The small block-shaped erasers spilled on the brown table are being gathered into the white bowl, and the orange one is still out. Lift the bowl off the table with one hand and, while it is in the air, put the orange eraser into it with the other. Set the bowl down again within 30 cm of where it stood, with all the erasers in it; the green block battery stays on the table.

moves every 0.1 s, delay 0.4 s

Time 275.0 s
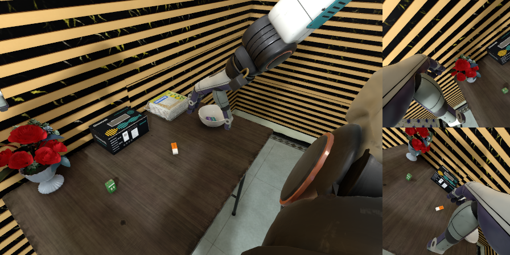C538 R512572354500600500420500560093t515490622i521603619m504605623r487605619l472601598e570463304 L418538322500600500580500440093t515510622i521397619m504395623r487394619l472398598e404509233

hold
R500502500 L500502500e499507501
R500508500e499508500 L500508500e498524506
R500516500e498515500 L500517500e498538509
R499523500e501522502 L499524500e498544509
R500526500e505527505 L499527500e498545509
R501523499e502523502 L501523500e499539508
R501520499e498520500 L501520500e500534507
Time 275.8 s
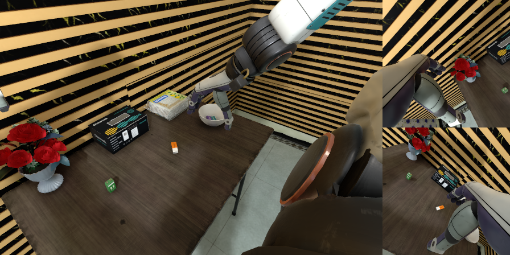C538 R512573354500600500420500560093t515490622i521603619m504605623r487605619l472601598e571462304 L418538322500600500580500440093t515510622i521397619m504395623r487394619l472398598e404511234

R500519499e498519500 L500520499e500533507
R500519500e498519500 L500519500e500532507
R500519500e498519500 L501519500e501533508
R500518500e496517498 L501518499e502534509
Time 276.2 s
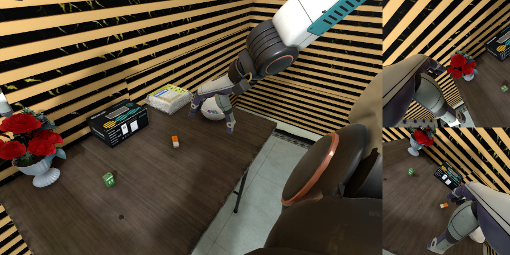C538 R513574352500600500420500560093t515490622i521603619m504605623r487605619l472601598e573464304 L419539321500600500580500440093t515510622i521397619m504395623r487394619l472398598e404521237

R501513499e488510493 L501512499e503531510
Re498508493 Le504520509
R500500499
hold
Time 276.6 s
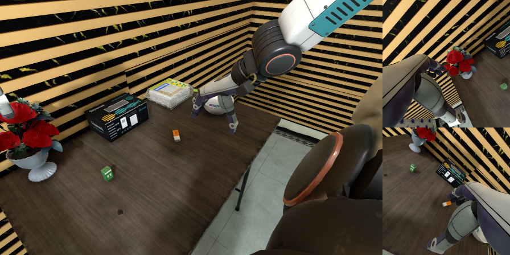C538 R515574351500600500420500560093t515490622i521603619m504605623r487605619l472601598e574463303 L421539320500600500580500440093t515510622i521397619m504395623r487394619l472398598e406527239

hold
hold
R496505507500496500500t500501500i500499500m500499500r500499500l500499500
R492511516500492500500t500505500i500496501m500495500r500495500l500497502
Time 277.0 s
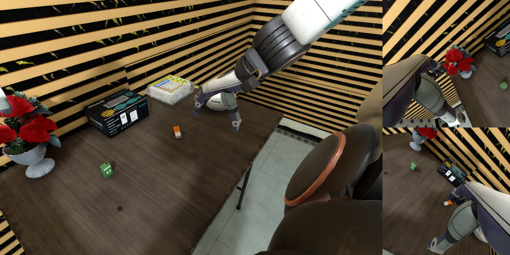C538 R516572351500600500420500560093t515490622i521603619m504605623r487605619l472601598e573463300 L422537319500600500580500440093t515510622i521397619m504395623r487394619l472398598e408531242

R488517525500489500500t500508500i500493502m500492500r500492500l500495503
R485520530500486500500t500510500i500491503m500490500r500490500l500493504
R485521532500484500500t500510500m500489500r500490500l501493503e486524540
R485522532500484500500t500511500i500494501m500489500r500490500l501493503e486527538
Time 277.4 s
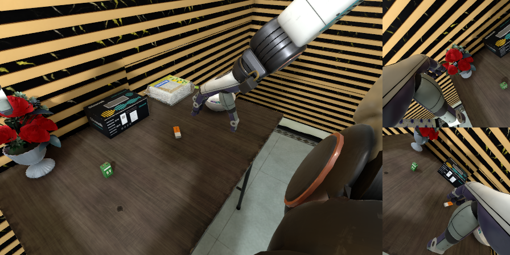C538 R514573353500600500417500556093t515491622i521603619m504604623r487605620l472601599e573464303 L422537319500600500580500440093t515510622i521397619m504395623r487394619l472398598e408532242

R484522532501484501500t500511500i500493501m500489500r500490500l500492503e483527535
R484521532501484501500t500509500i500492501m500489500r500489500l500492503e481529533
R484521532500484500500t500507500i500490501m500489500r500489500l500492502
R484521532500484500500t500505500i500490500m500495500r500494500l500491502
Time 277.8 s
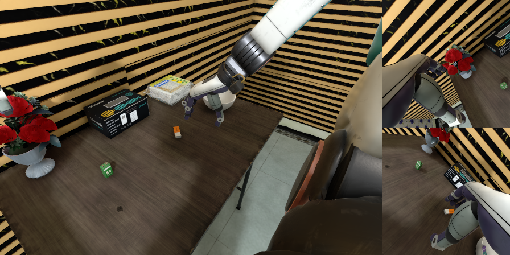C538 R508583366501600499407501537074t515503622i521593622m504592623r488592620l472593603e567472319 L422537319500600500580500440093t515510622i521397619m504395623r487394619l472398598e408532242

R484521532501484501500t500505500i500490500m500495500r500496500l500497501
R484521532501484501500t500506500i500497500r500497500l500499500
R485521532501485501500t500501500i500498500l500497500
R486520530501486500500t500500499i500498500l500497501
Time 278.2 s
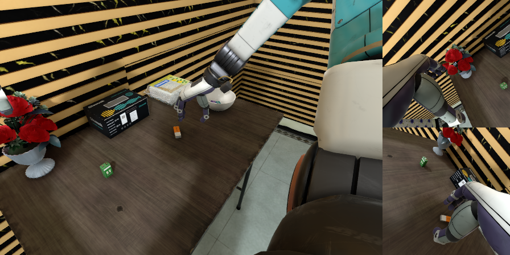C538 R501592381501600499401501512051t515514622i521582623m504578623r488578620l472582606e557484334 L422537319500600500580500440093t515510622i521397619m504395623r487394619l472398598e408531242

R489516523501489500500t500501500
R492511516501492501500t500502500i500497500m500499500
R496505508t501509498i500494499m500497499
Rt500502500i500500499m500500499
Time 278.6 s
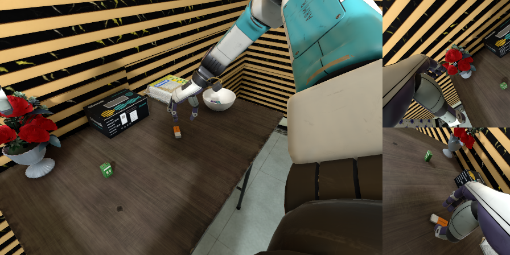C538 R494602395500600499401500487042t515519622i521576623m504574623r488575620l472578607e546501345 L422537319500600500580500440093t515510622i521397619m504395623r487394619l472398598e408531241

R499499500500500500500i500502500m500501500
R500499500
hold
hold
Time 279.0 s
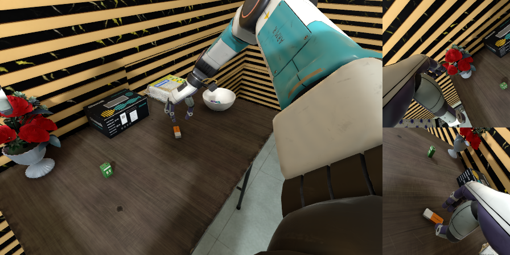C538 R491606401500600500403500477033t516523621i521571623m504573623r488575620l472577607e538512349 L422537319500600500580500440093t515510622i521397619m504395623r487394619l472398598e408531241

hold
hold
R500499499
hold
hold
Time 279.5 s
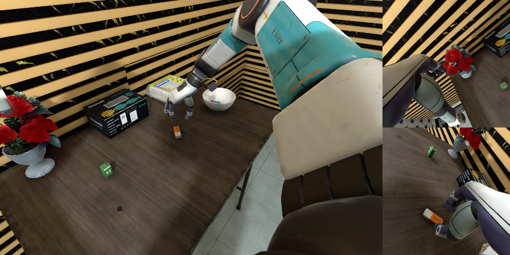C538 R490606401500600500403500477038t515522622i521574623m504574623r488575620l472577607e538513350 L422537319500600500580500440093t515510622i521397619m504395623r487394619l472398598e408531242

hold
R499507498502500500500
R497516497504500501500
R495521497505500501500
R495521497505500501500
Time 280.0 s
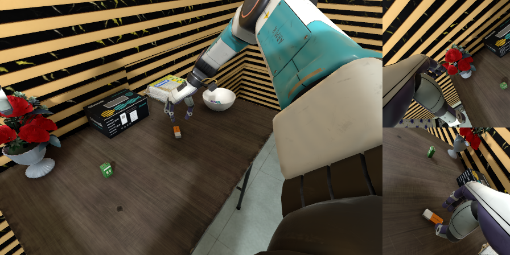C538 R490606401500600500403500477038t515522622i521574623m504574623r488575620l472577607e538512350 L422537319500600500580500440093t515510622i521397619m504395623r487394619l472398598e408531242

R496519496505500501500
R497515497504500501500
R498507498502500501500
hold
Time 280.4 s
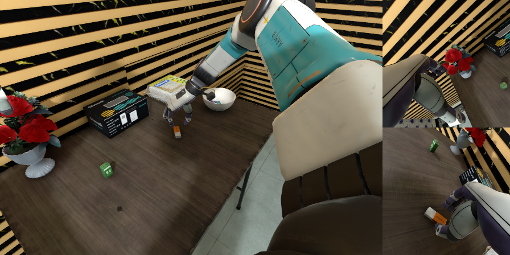C538 R489613400499600506403501477038t515522622i521574623m504574623r488575620l472577607e538514350 L422537319500600500580500440093t515510622i521397619m504395623r487394619l472398598e408531242

R500499500
hold
R500500500
R500502500
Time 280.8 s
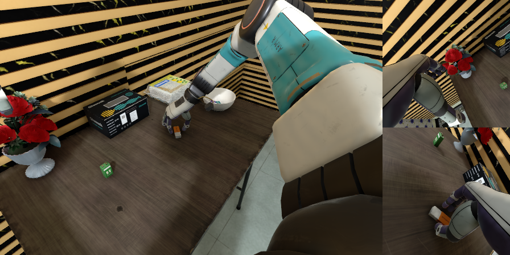C538 R488619399498599510403500477038t515522622i521574623m504574623r488575620l472577607e539518350 L422537319500600500580500440093t515510622i521397619m504395623r487394619l472398598e408531242

R499504500
R499504500
R500504499
R500504499
R500505500
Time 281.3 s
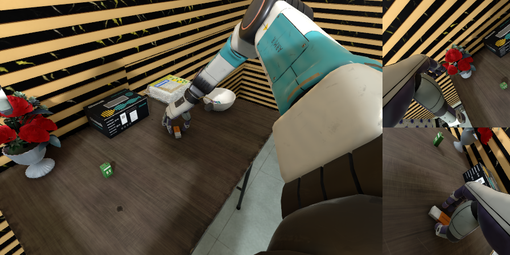C538 R488619400498599510403500477038t515522622i521574623m504574623r488575620l472577607e539518351 L422537319500600500580500440093t515510622i521397619m504395623r487394619l472398598e408531242

R500505500
R501499499
R501499500
hold
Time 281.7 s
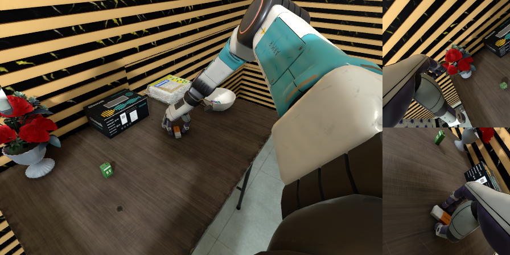C538 R487621400498599510403500477038t515522622i521574623m504574623r488575620l472577607e538520351 L422537319500600500580500440093t515510622i521397619m504395623r487394619l472398598e408531242

hold
hold
hold
Rt500502500i500498500m500498500r500497500l501497500
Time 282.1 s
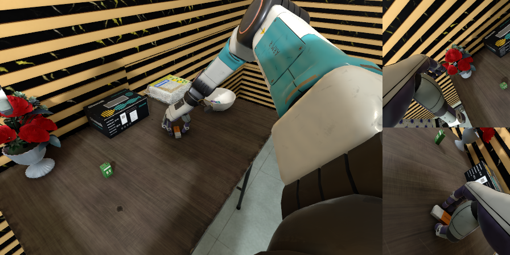C538 R487622400498599510403500477038t515521622i521574623m504574623r488575620l472577607e538520351 L422537319500600500580500440093t515510622i521397619m504395623r487394619l472398598e408532241

Rt500506500i500495500m500494500r500493500l501493500
Rt500509500i500491500m500491500r500490500l500491500
Rt500511500i500490500m500490500r500489500l500493500
Rt500503500i500495500m500498500r500495500l500495500
Rt501513496i500493499m500497499r500496500l500495500
Rt503528487i499485496m500493497
